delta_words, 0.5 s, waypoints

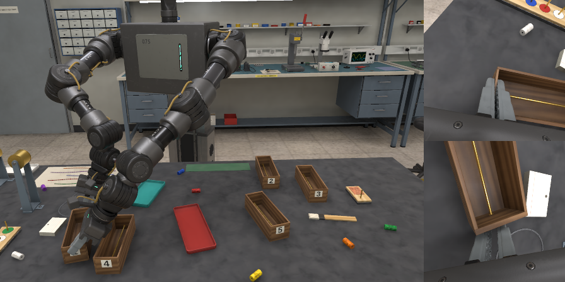R -428 611 895, -36 90 -23, -89 -41 -21, 11. L -385 588 696, -65 75 -15, -23 0 97, 3. Base. Camera 635, -1 37 93, 100 2 0

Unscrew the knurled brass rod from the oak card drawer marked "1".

R left 1 tipaway 1 tipright 3 open 10 L left 1 tipaway 0 close 3 B500500500
